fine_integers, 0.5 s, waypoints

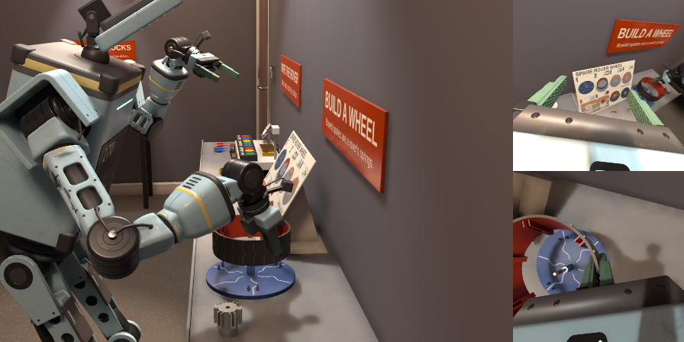R 531 -238 112, 35 23 -91, 56 -83 0, 6. L 382 400 444, 80 -43 -42, -48 -88 0, 110. Camera 496 -1443 630, -1 96 -27, 100 1 0
53115,-23823,11196,-28254,-8611,-6272,643,38246,40043,44361,23694,-6004,15152,11000

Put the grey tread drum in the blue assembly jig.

53088,-23795,7845,-28144,-8516,-6219,0,38210,40029,44388,23697,-6014,15190,11000
